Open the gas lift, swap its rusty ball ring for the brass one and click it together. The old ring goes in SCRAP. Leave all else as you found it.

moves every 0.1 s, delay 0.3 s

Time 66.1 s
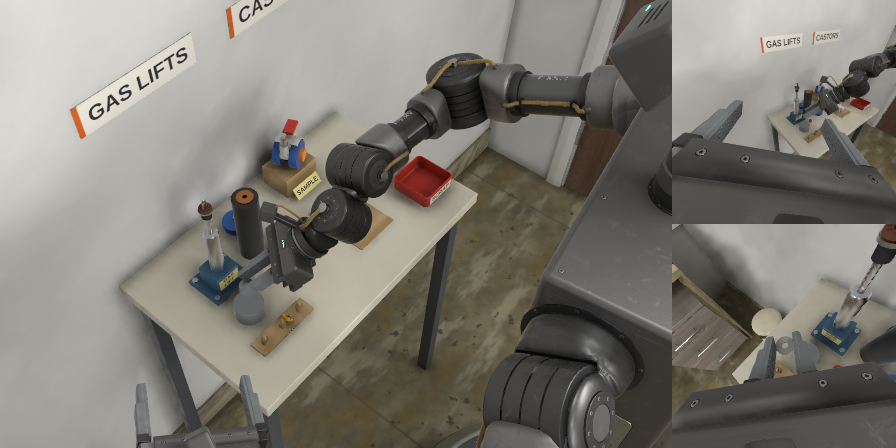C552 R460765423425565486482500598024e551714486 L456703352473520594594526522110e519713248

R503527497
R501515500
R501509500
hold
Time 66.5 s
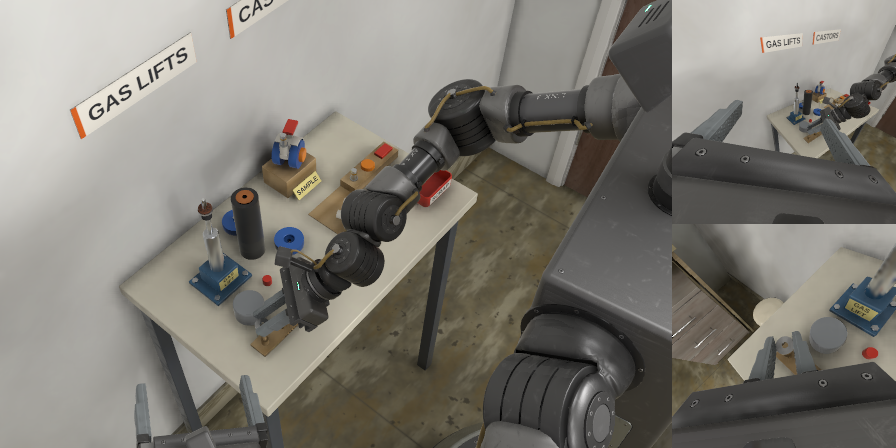C552 R464781417425565485480500598024e553722482 L456703352473520594594526522110e519713248

R500502500
hold
hold
hold
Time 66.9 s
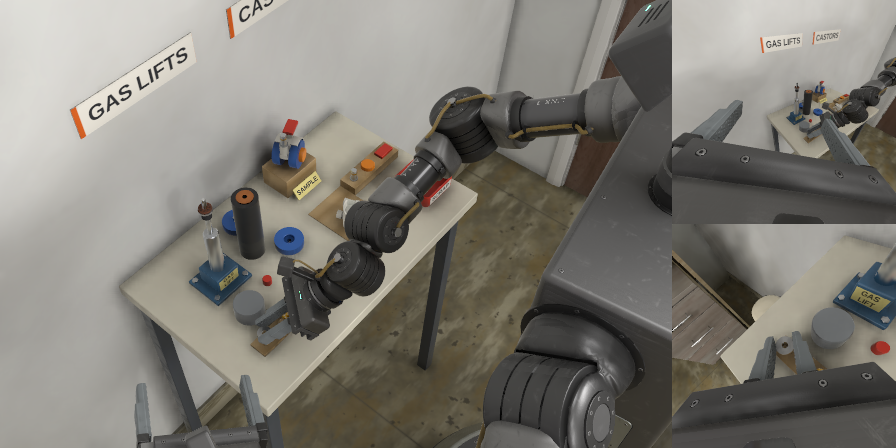C552 R464785418425565485480500598024e553723481 L456703352473520594594526522110e519713248

hold
hold
R500500499
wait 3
R501503500
R500507500
R500510500
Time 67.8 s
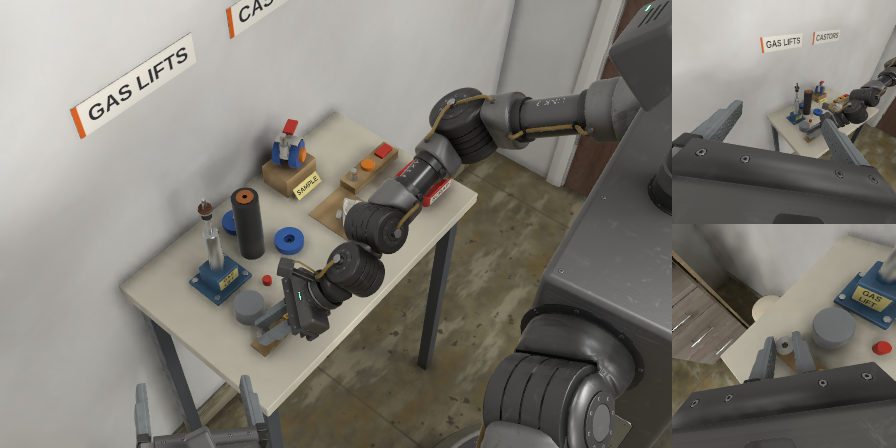C552 R464785417425565485480500598024e553723481 L456703352473520594594526522110e519713248

R500509500
hold
R500502500
hold
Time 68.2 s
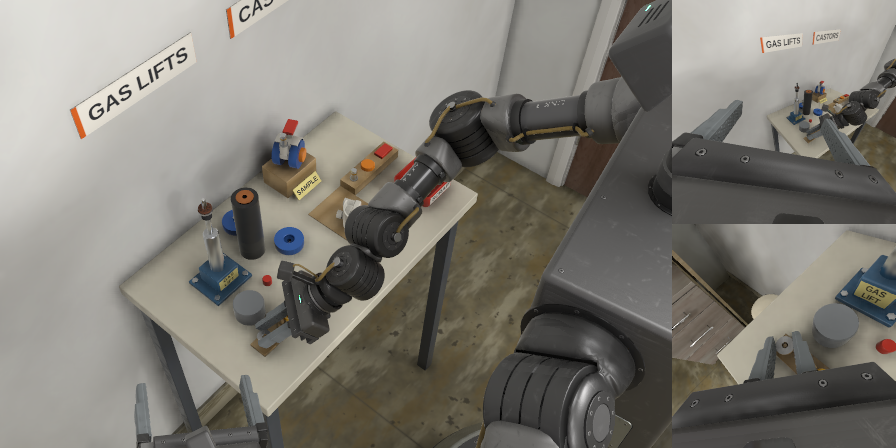C552 R464788417425565485480500598024e553724480 L456703352473520594594526522110e519713248

hold
hold
R500499500500500500514
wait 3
R499493502
